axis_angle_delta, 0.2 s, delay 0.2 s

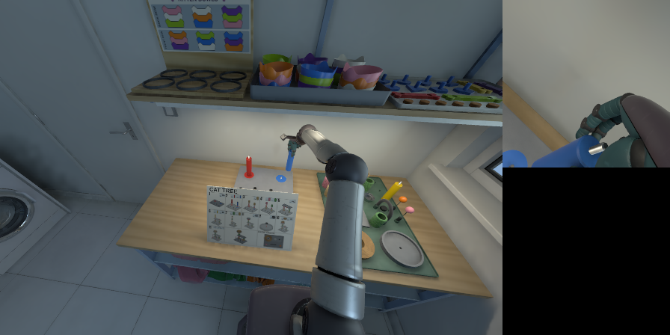R 819 15 248, 1 0 -100, 99 15 1, 28, tips 16 26 124, 24 68 125, 5 69 125, -10 43 56, -22 41 51. Base. Camera 26 166 862, 72 8 -69, 11 -99 0

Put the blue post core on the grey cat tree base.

position: 0.0 -0.1 0.0; rotation: 0.99 0.08 -0.15 0.1; gripper: 1.3; thumb: 0.2 2.8 -1.0; index: -0.2 -1.4 -0.4; middle: 0.0 -1.5 -0.6; ring: 0.0 0.0 0.0; little: 0.1 -0.1 0.0
base: 0.0 3.6 0.0
